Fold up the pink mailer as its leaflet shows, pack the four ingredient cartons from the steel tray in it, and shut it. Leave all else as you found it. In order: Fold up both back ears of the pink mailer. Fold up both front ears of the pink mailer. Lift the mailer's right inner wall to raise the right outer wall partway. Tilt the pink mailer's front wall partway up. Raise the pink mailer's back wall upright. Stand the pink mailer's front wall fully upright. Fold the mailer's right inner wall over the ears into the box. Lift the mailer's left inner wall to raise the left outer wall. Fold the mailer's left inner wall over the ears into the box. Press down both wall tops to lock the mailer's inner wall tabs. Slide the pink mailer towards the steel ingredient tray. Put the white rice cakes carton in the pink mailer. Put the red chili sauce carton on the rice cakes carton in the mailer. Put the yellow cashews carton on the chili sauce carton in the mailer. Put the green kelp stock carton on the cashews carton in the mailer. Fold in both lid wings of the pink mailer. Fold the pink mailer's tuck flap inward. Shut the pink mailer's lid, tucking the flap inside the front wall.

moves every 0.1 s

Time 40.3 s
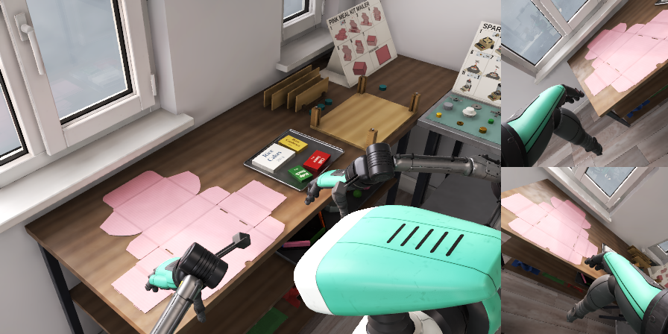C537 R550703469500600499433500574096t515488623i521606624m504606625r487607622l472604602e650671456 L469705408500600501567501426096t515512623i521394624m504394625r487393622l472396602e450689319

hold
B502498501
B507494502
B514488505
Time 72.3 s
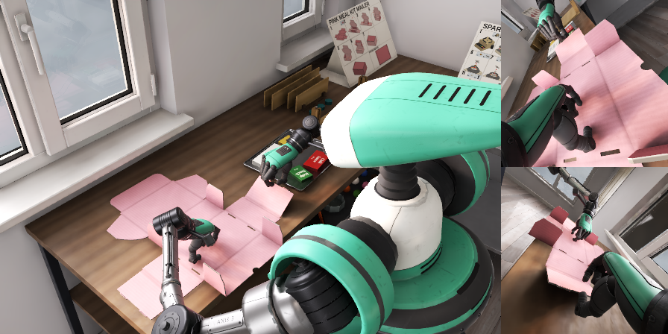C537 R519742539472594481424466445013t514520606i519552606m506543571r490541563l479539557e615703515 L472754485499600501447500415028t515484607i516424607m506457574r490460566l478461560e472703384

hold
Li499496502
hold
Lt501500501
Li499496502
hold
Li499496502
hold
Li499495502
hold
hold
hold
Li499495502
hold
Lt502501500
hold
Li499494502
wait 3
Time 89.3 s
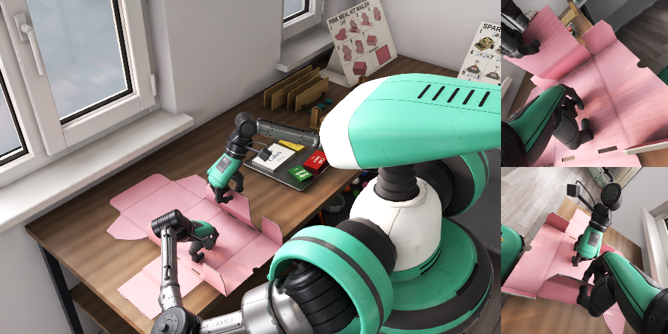C537 R489725504516598513420521443000t517533608i520547606m507546562r490543556l478542551e579695517 L471754484500600501446501416009t517470604i518436605m506456568r490460561l479460555e472703384

R517485526487501516500t500499500i500500499 Lt500502502m500500501r500499500l500500501
R532486540483500521500t500498500i500501500r500499500 Lm500500502r500500502
R537495545482500523500t500498499i500502501r500499500 L501498498t500502502m500500503l500501502
R537504544482500524500t500497499i500503501 L502480495i499497502r500500502
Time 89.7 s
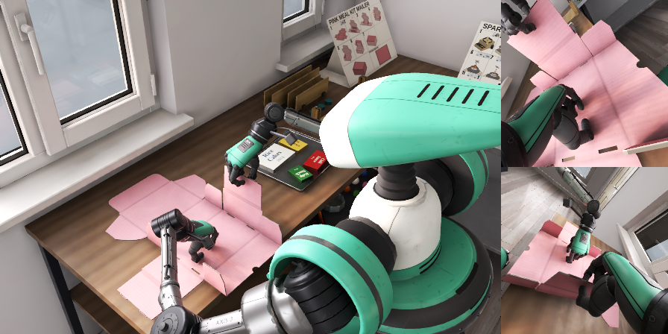C537 R499720516490599492419487443002t517530609i520548606m507547563r490542556l478542551e600699519 L472754484500600501446501416010t517471605i518435606m506456569r490459562l479461556e472703383

R535512540483500523500t500494500i498513501m500498504r500500503l500499501 L503461494t500502501m500500502r500500502l500500502e490486492
R533518536485500521500t499490499i497519501m500498507r500499504l501498505 L503449493m500500504r500500502e488482492
R530513531488500517500t499487500i497521500m499497508r500497505l500499504 L505452489i500499501r500500502l500500502e489484490
R526496525493498510500t498487505i498517500m499498507r500499505l501499506 L508459481r500500502e491487482
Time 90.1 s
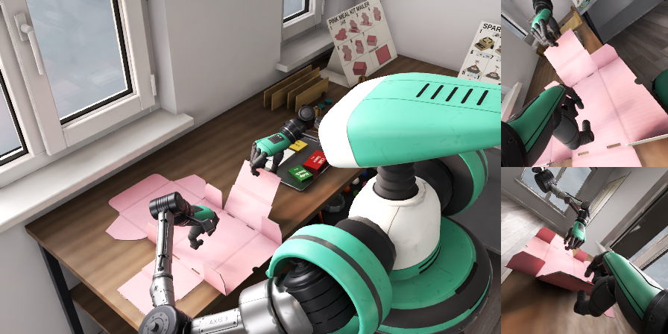C537 R511725530461588472428452449022t516519608i517567608m507544569r490540560l478540554e614705514 L473736481500600501446500416013t517473606i517433607m506457573r490459564l478461558e467697380

R522482518498495502500t499493504r500500504 L511471470
R518479513504494495500t500498500r500501503l501499504 L513485460l501500501
R516484509507495491500t500502496m500500501r500500502l500500502 L515496453
R515486508509496489500t500504495l500500501 L516501452
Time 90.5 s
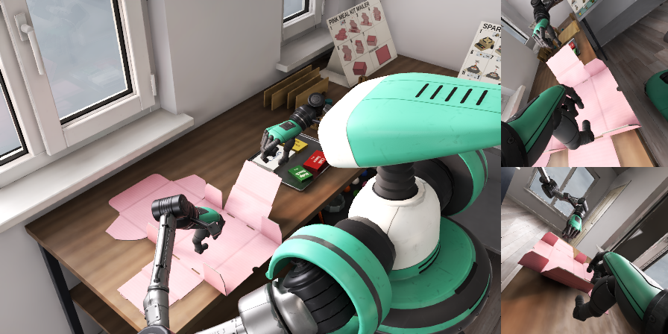C537 R520718537466590472431456443032t515513610i516577607m506543574r490540565l479539559e616700517 L478728466499600501446501416013t517473606i517432608m506456574r490459566l479461559e466693364

R512489507507497491500t501503497r500500501 L516506456501503498500
R506495504504498495500 L513514463504509496500
L509517474505510496500
R500501500 L504511488503506497500
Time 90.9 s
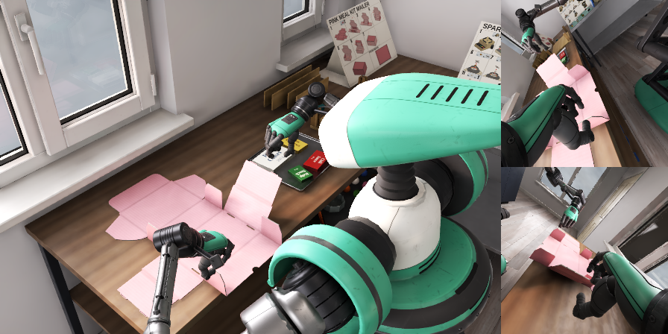C537 R523715539474594477429466439029t516516607i516577607m506543574r490540566l479539560e616696519 L483733451503600506439506421014t517473606i517432608m506456574r490459566l479461559e469690348

L501504497
hold
L500500500
Rt500500501i500501502m500500501
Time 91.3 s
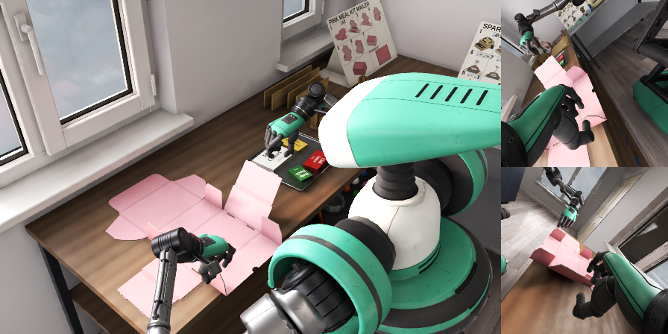C537 R523715539474594477429466439029t516516607i516577608m506543574r490540566l479539560e616696519 L484734450505600506437508422014t517473606i517432608m506456574r490459566l479461559e469690347

Rt501496507i500506509m500501510r500499504l500500501
Rt503488514i501516516m499508529r500499521l502496510
Rt498479515i503520514m498535546r498522548l500507535
Rt497478509i505519506m498554538r497553550l495538546
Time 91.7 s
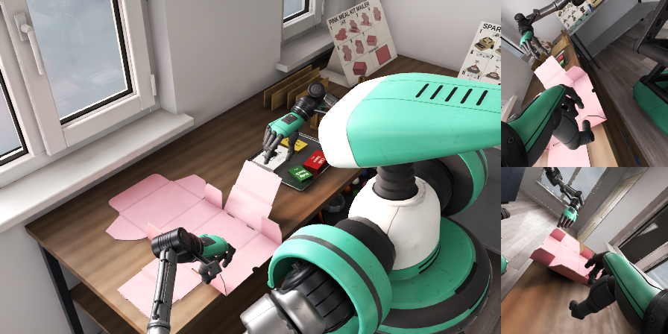C537 R523715539474594477429466439068t517499624i518598625m504564617r489549606l479539587e616696519 L484734450505600506437507422014t517473606i517432608m506456574r490459566l479461559e469690347

Rt498485501m499547518r497564529l491566528
Rt500493499i502505499m500525502r500538506l494551507
Rm500513499r500518498l498528494
Rr500508498l500509496
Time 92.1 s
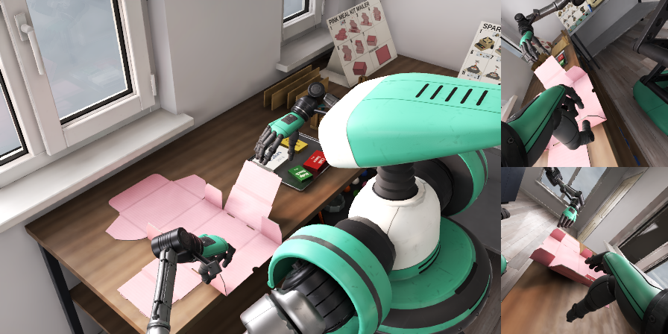C537 R523715539474594477429466438096t516488623i521606624m504604625r487603622l472602604e616696519 L484734450505600506437507422014t517473606i517432608m506456574r490459566l479461559e469690347

Rl500504498
R492496490502500498500l500502499
R476489468506501492500e491494504
R463483450510503488500
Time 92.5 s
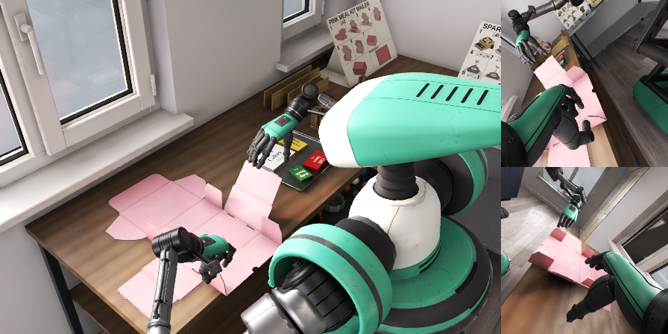C537 R517713531481597483426475437096t516488623i521606624m504606625r487607621l472604602e614695520 L484734450504600506437507422014t517473606i517432608m506456574r490459566l479461559e469690347

R458480443511503487500
R457486442510503488500
R457496443509502490500
R459511446507502493500
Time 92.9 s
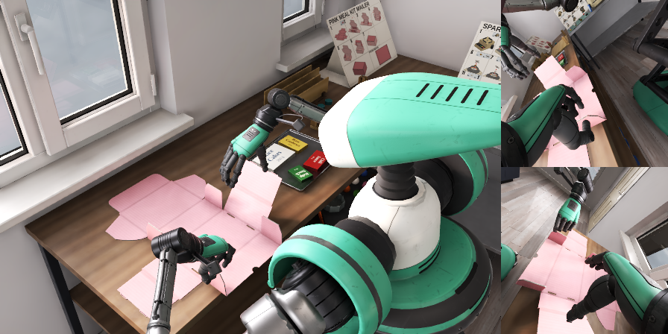C537 R500709508498600498422497438096t516488623i521606624m504606625r487607621l472604602e598693522 L484734450505600506437507422014t517473606i517432608m506456574r490459566l479461559e469690347

R462526451503501496500
R466539456501501499500
R471549463
R478553472
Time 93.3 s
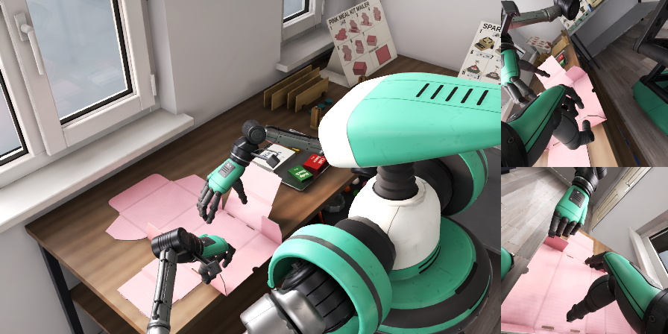C537 R486725491500600500421500439096t516488623i521606624m504606625r487607621l472604602e585699516 L484734450505600506437507422014t517473606i517432608m506456574r490459566l479461559e469690347

R488556484
R495554494 L500503500
R500550499 L501512500
R501542500 L501519500500499500500t501495501i501505500
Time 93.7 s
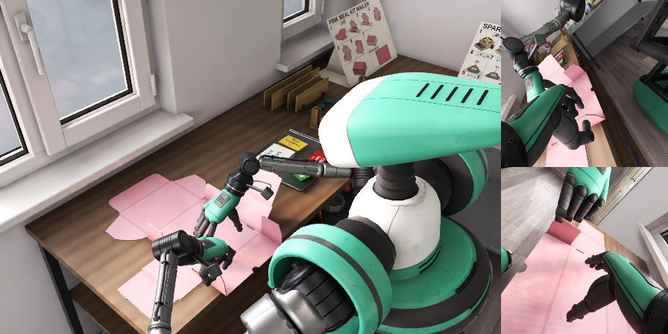C537 R484747488500600500421500439096t516488623i521606624m504606625r487607621l472604602e584706510 L484737450505600506437507422013t517473606i517433608m506456574r490459566l479461559e470691347

R501534501500500500500 L501522500
R500523501 L500517500500499500500t500496500i500505500
R502516501 L500509500i500505500
Rt499501500m499502501 Li500505500
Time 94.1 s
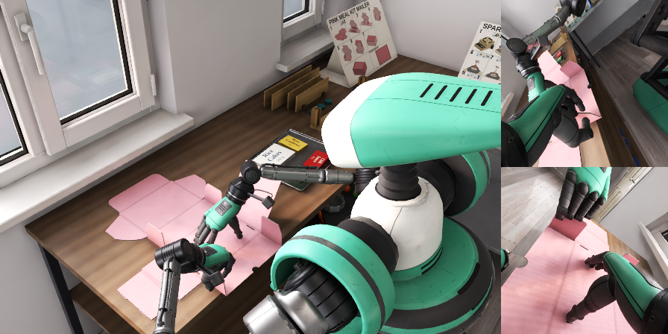C537 R484751488497600499421497439096t515487623i521606624m504605624r487607621l472604602e585708508 L484741450504600507438508422005t517468606i518440608m506457572r490459566l479461559e471693347

Rm500503502 Lt500498500i501505500
Rt500502501 Lt501497500i501506500
Lt500496500i500506500
Rt500503501m499504502 Li500506499
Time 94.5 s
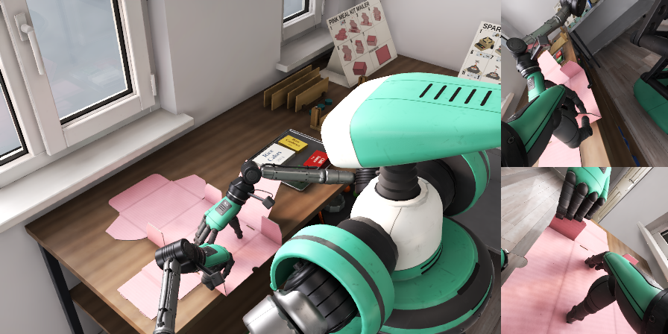C537 R484751488497600499421497439096t515486623i521606624m505605625r487607621l472604602e585709508 L484742450504600507438508422000t518464607i519445609m507457571r490459566l479461559e471693347

Lt500497500i500500499
Rm499505502 Lt500497500
Rt500503501 Lt500497500
L497502501t500496500
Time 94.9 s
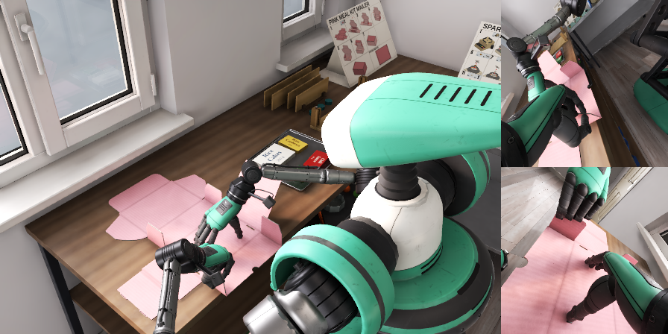C537 R484751488496600499421496439096t515487623i521606624m505605626r487607621l472604602e586709508 L484742450504600506438508422000t517461607i519445608m507457571r490459566l479461559e471693347

Rt499503501m499506500 L495499504t500495500
L491495508t501498498i501503498
Rm498506500 L485490513t501492494i502511494m500500499r500500498l500500498
Rt500503501m498507500 L480488517t502486489i504516489m500500497r500500497
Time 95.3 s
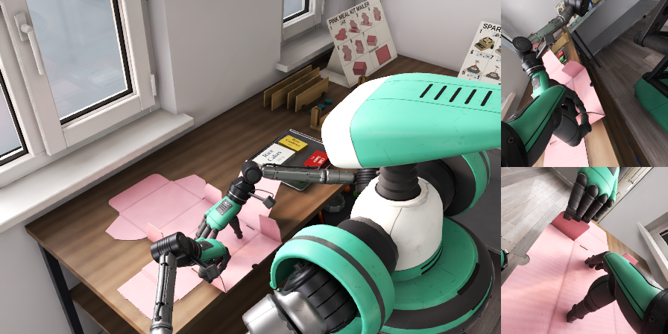C537 R484751488496600499421497439096t515488623i521606624m504605626r487607621l472604602e586709508 L481739453505600506438507422000t518460606i519446607m506457572r490459564l479461558e470694350

L477489519t502483488i504517488l501500497
L475492521m500500497r500500497
Rm501506500 L474497522m500500497l501500498
L474503522m500500497r500500497l500500498
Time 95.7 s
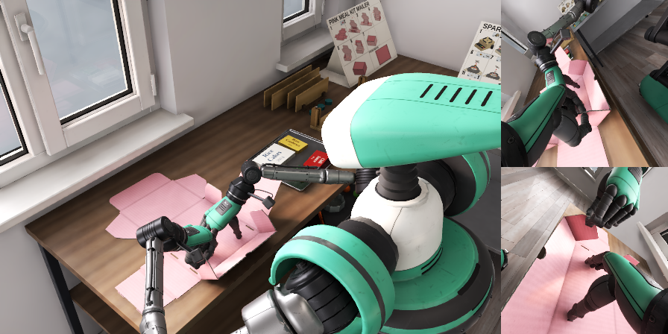C537 R484751488497600500421497439096t514489624i521606624m502607626r487607621l472604602e586709508 L473735461505600506438508422000t519460605i519445607m507457568r491459561l480461556e468695359

Rm502505500 L474509521m500500497l500500498
Rt501500500m503504500 L475515520m500500497r499500497l500500498
L478520518
Rt501499499 Lm500499498r500499498l500499498
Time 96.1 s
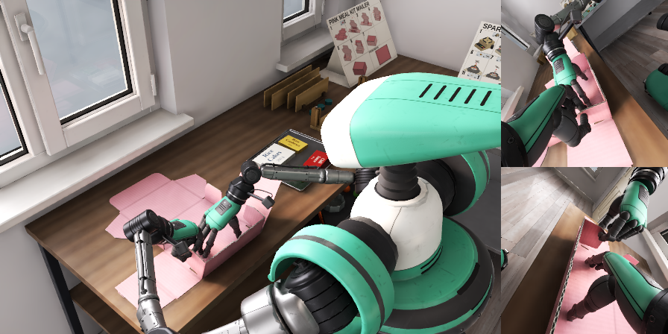C537 R483751488497600500421497439096t515489623i521606624m503607625r487607621l472604602e585709508 L464739469505600506438508422000t517460605i519445607m507456565r490460558l479461553e467697369

L505503495e499497491
Rm502504499 L519493482t501490495i502510494r500500499
Rm502504500 L525493476t500499500i500501500m500501501r500501501l500501501
Rt500501500m502503500 L524496477t501501500i500499500
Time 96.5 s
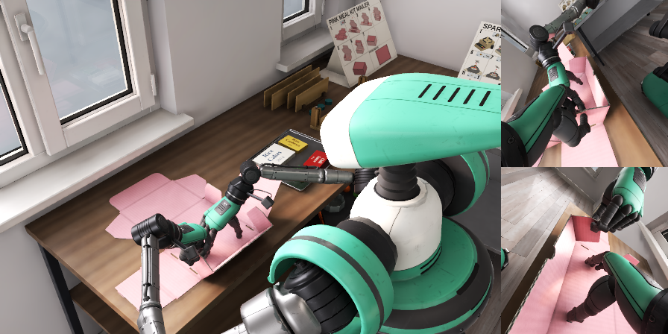C537 R483751488498600500421498439096t515488622i521606624m504609624r487607621l472604602e585709508 L471736462504600506438507422000t517460605i519445608m507456564r490460558l479460553e467695362

R503515500t500502501 L520500482t501502500i500498500
Rt500504501m502501501 L510494492t500503500i499498499
Rt500505501 L494480505t500503500i499497500
Rm502500501 L478474518t500508501i499492500m500500503r500500502l501500502
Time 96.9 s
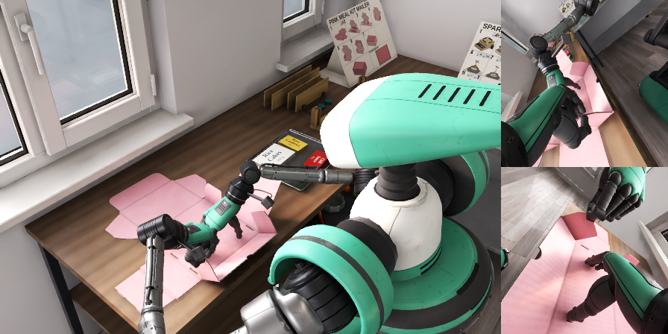C537 R483751488498600500420498439096t515488623i521606624m504609625r487607621l472604602e585709508 L473731460504600506438507422000t517463606i518442608m507457565r490460559l478461553e467693357

L465484529t500509500i499490500m500500506r500501503
Rm502498501 L458496536t500508501m500500506r500499504l500499504
L456501538t500505500m500500505r500500504l500500503
Rm502497502 L455501539m500500504r499499503l500500504
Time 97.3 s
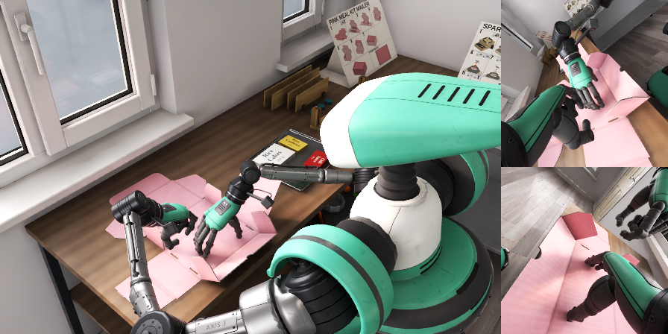C537 R483751488498600500421498439096t516488623i521606624m504609624r487607621l472604602e585708508 L457728474505600506438508422013t517473606i517433608m507457572r490460564l479461557e465693375

L454501539r500500502l500500502
Rm501496502 L457503537501498503500r500500502e501483550
Rm501496502 L462508533504495507500l500500501e502486535
Rm501495502 L466512528507491511500
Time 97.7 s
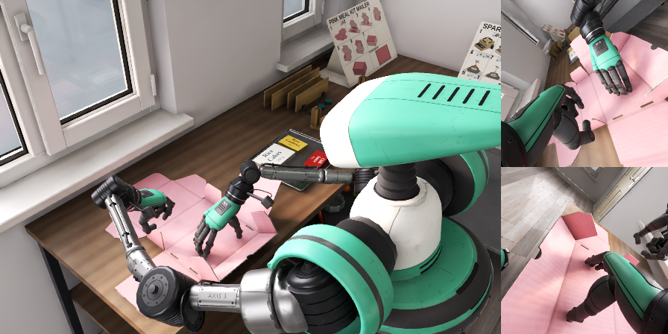C537 R483751488498600500421498439096t515488622i521606624m504609625r487607621l472604602e585709508 L441729489500600509441507419013t517473606i517433608m507457574r490460566l478461559e466687395

L471514523508489513500
Rm501494503 L478513517507490512500
L488508509505494508500
R503515500
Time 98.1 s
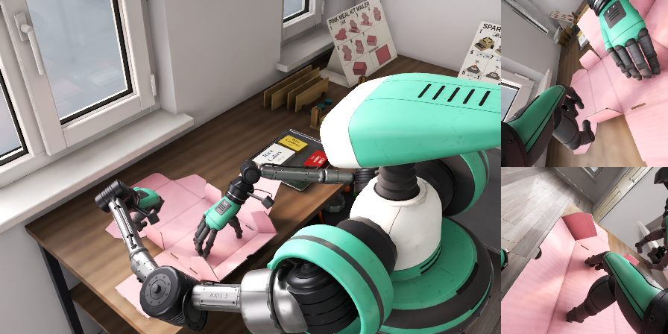C537 R483751488497600500421498439096t515488622i521606624m504609625r487607621l472604602e585709508 L434733495486598517450507414013t517473606i517433608m507457574r490460566l478461560e467689396

Rm502493502 L498502501
hold
hold
Rm502492502
Rt499505501
hold
Rm501491502
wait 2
Rm502491502
Rm502490502
hold
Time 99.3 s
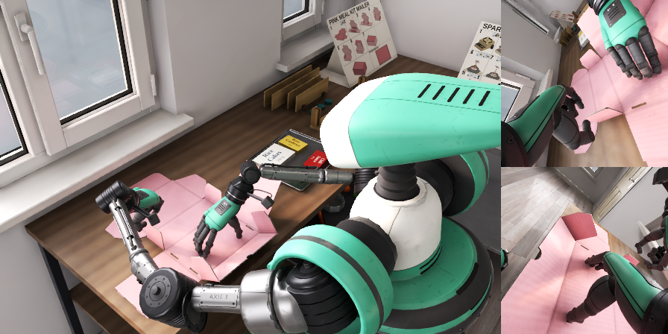C537 R483751488497600500421498439096t515487622i521606624m504608625r487607621l472604602e585709508 L434733495485597517450507414013t517473606i517433608m507457574r490460566l478461560e467689396

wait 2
Rm502489502
Rt499506501
Rm502489503
Rm502488503
Rt499505501
hold
Rt498505501
Rm502488503
hold
Rm502487502
Rm502487502
hold
L499504501
L498513502499501500500
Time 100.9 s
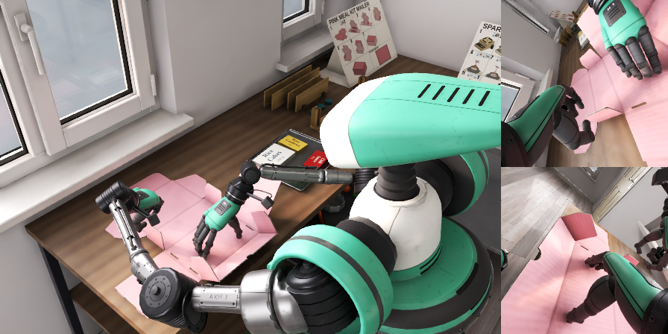C537 R483751488497600499421497439096t515487622i521606624m504607625r487607621l472604602e585709508 L434734495485597517450507414013t517473606i517433608m507457574r490460566l478461560e467689396

L497520503t500496500i500504500
L496523504500501499500i500505500
L497520504t500496500i500505500
L498512502500501500500i500505500
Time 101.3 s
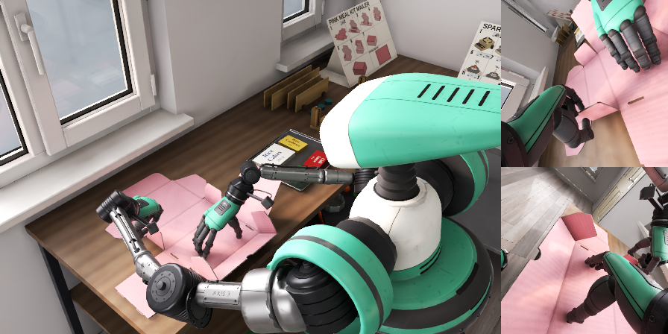C537 R483751488497600499421497439096t515487622i521606624m504607625r487607621l472604602e585709508 L433741497486598517449508415007t517469606i518438608m507457573r490460566l478461560e469691400

L499505501t500498500i501505500
Rm502486502 Lt500498500i501505500
Lt500497500i500505500
Lt500497500i500505500
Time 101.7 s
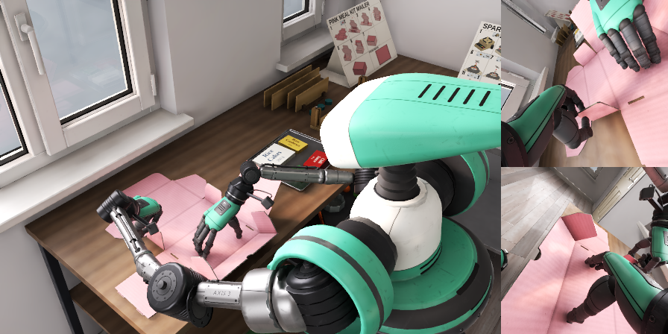C537 R483751488497600499420497439096t515487622i521606624m504607625r487607621l472604602e585709508 L433741497486597517448508415000t517466606i519444608m507457572r490460566l478461560e469691400

Lt500497500i500505500
Lt500497500i500500499
Lt500497500i500500499
Rm502486503 Lt500497500
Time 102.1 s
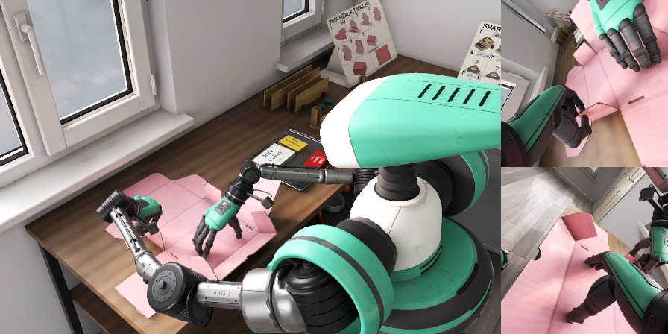C537 R483751488497600499421497439096t515487622i521606624m504607625r487607621l472604602e585709508 L433741497486597517448508415000t517462606i519445608m507457572r490460566l478461560e469691400

Lt500496500
Lt500496500
Lt500499499i500502499
Rm502485502 Lt502492495i502509495m499499500r500500498l501500498
Lt502486490i503515490m500500497r500500497
Lt503483488i504517488m500500497r500500497l501500497
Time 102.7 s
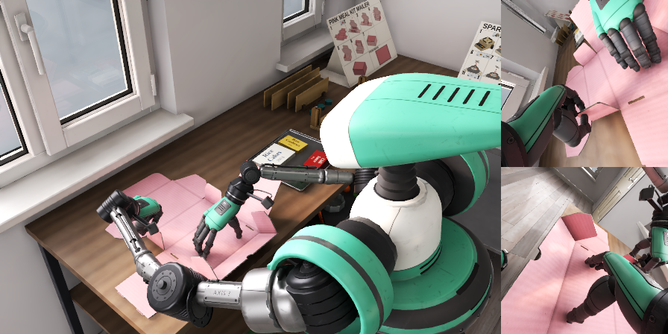C537 R483751488497600499421497439096t515487622i521606624m504607625r487607621l472604602e585709508 L433742497486597517448508415000t518460606i519445607m506457570r490460564l479461558e469691400

L500502499m500500497r500500497
L502499498500500501500i504518488m500500497r500500497l500500498
L506495494501499502500m500500497r500500497l500500498
Rm502485502 L512490489502499503500m500500497r500500497l500500498
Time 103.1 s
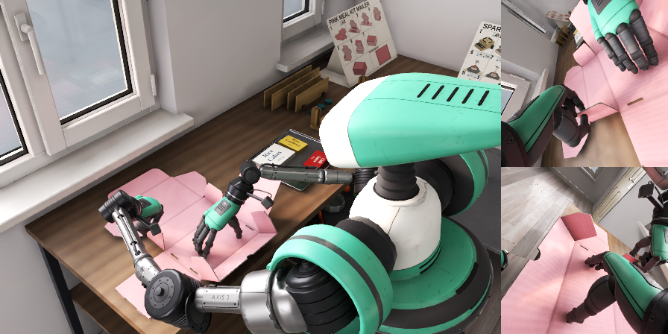C537 R483751488497600499421497439096t515487622i521606624m505607625r487607621l472604602e585709508 L434740495484597518448507415000t517460606i519446608m507457566r490460560l479461555e469692397

L517488484502499504500i504517488m500500497r500500497l501499498
L520488482503499505500
L522492481503500505500t504482487m500499498r500499498l500499498e496503461
L522496481502500504500e497501463
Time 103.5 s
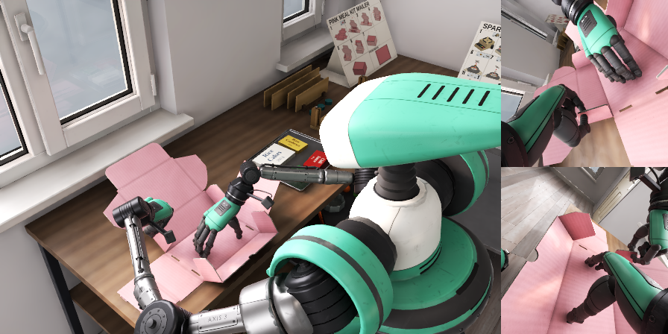C537 R483751487497600499421497439096t515487622i521606624m507606625r487607621l472604602e585709508 L442736488476594523448507415000t516460606i519446608m507456563r491459557l479459552e466695381

L523501480502499504500
L522507480502499504500m500499499r499499499l500499499
Rm498485503 L521512480502500504500
Rm497485503 L520517482502500504500
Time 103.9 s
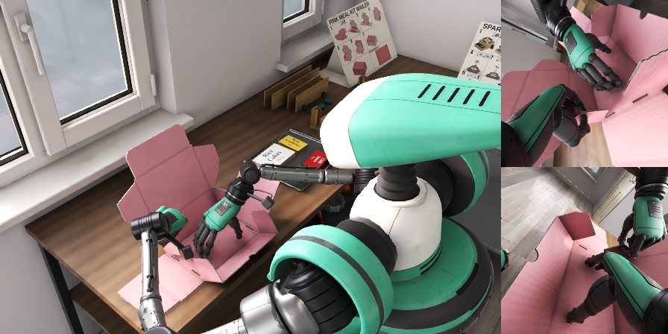C537 R483751487497600499421497438096t515487622i521606624m507606625r487607621l472604602e585709508 L450737480469591527448508415000t516460606i519446608m507455562r490458556l478458551e467696368

L512515488t505483488r500498499
Rm497485502 L495503503498500498500
Rm497485502 L480492516496500495500t503489493i502511493r500499500
Rt500506501m497485502 L472491524495500493500t500498499i500502499r500501500
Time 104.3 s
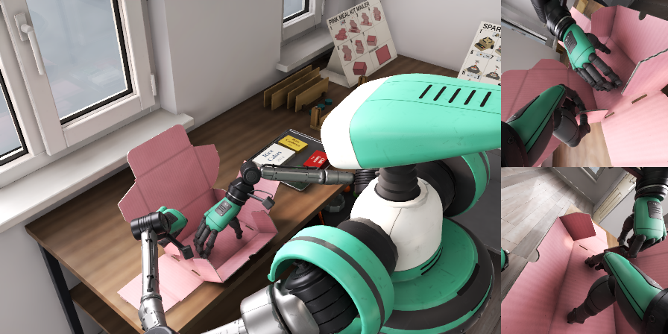C537 R483751487497600499421497438096t514487622i521606624m506606625r487607621l472604602e585709508 L448736482472593525448507415000t516460606i520446608m507455562r490457556l478458551e467696369

Rm496485502 L473496524496500493500t500501500i500499500
Rt500506501 L478500520497500495500t500502501i499498500r500501500
L485494513498499496500t500503500i499498500
Rt501505501 L495476504499498496500t500503500i499497500
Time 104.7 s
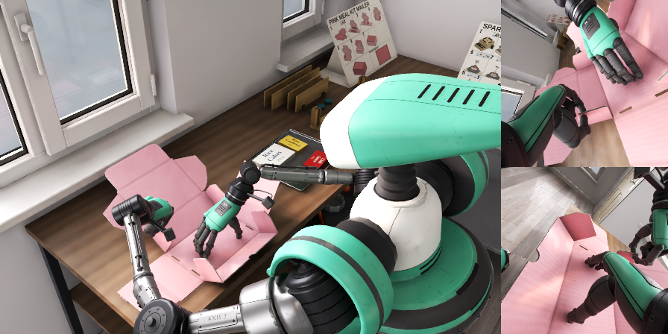C537 R483751487497600499422497438096t514487622i521606624m505606625r487607621l472604602e585709508 L441734489479596521449508414000t516462606i519444608m507455562r490458556l478458551e466694382

L502466497500494491500t501507501i499493500m500501503r500501502l500501502
L504476494500486482500t501511501i499488500m500502507r500501506l501502503
Rm496487503 L504492493500480474500t500515500i498485499m500502507l501502505
L503499494500478471500t499518502i498484502m500500507l500500504e501504489
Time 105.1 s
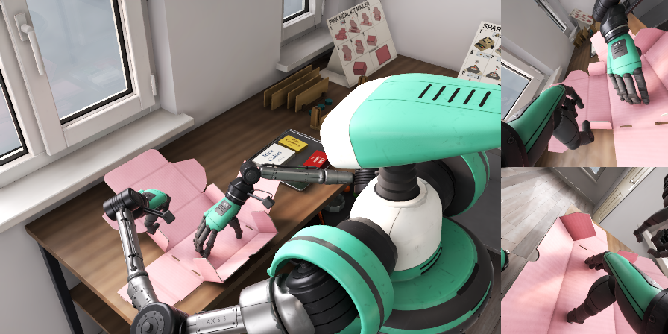C537 R483751487497600499422497438096t515487622i521606624m503602625r487607621l472604602e585709508 L444725486502598519472519406018t516476607i517429608m507457569r490459562l479460556e465693379

Rm498491503 L503499495500478470500t498513506i498486506m500500505r500500502l500500503e502504488
L503499495500478470500t498510506r500500502
Rm499493502 L504498496500477470500t499505503r500500502l500500502
Rm499494502 L504497496500477470500t500503501i500499501m500500501r500500502
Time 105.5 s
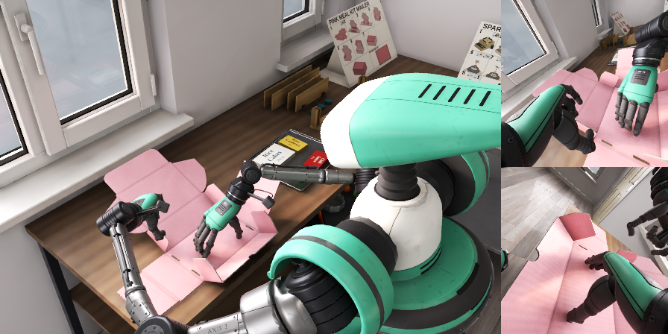C537 R483751487496600499421496438096t515488622i521606624m502602626r487607621l472604602e585709508 L448723484536590525512522403037t514489613i515417614m507457574r490459564l478460558e466695374

Rm499495502 L504497497500478470500r500500502l500500501
Rm499496502 L504496497500478470500
Rm500497502 L503495498500478471500
Rm500498501 L503494499500478471500l501501501
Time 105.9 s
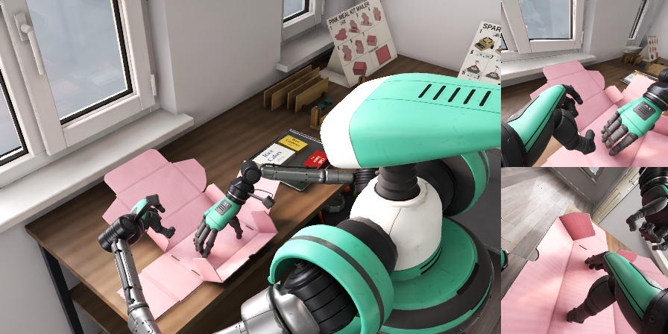C537 R483751488496600499421497438096t515488622i521606624m503602626r487607621l472604602e585709508 L451720483560569541549509413037t515489613i515417614m507457574r490460566l478460559e468698367

Rm500499501 L503494499500478470500
Rt500504501 L502493499500478470500e503498481
Rm500500501 L502492499500478470500
L501492500500477470500
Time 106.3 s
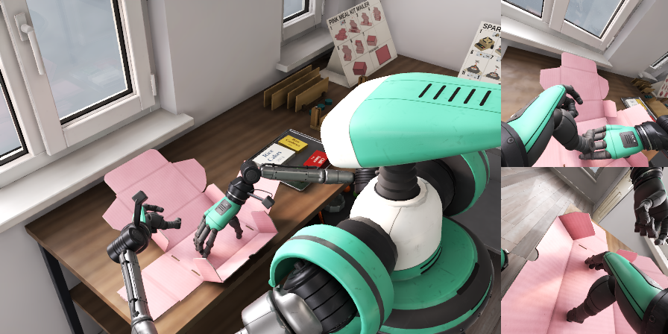C537 R483751488497600499421497439096t515488622i521606624m504603625r487607621l472604602e585709508 L452715482567542561572482433037t515489613i515417614m507457574r490460566l479461560e469698359

Rm499501501 L500494500500481474500
Rm499502502 L499497501500489485500
hold
Rm500503501 L498502501499500499500
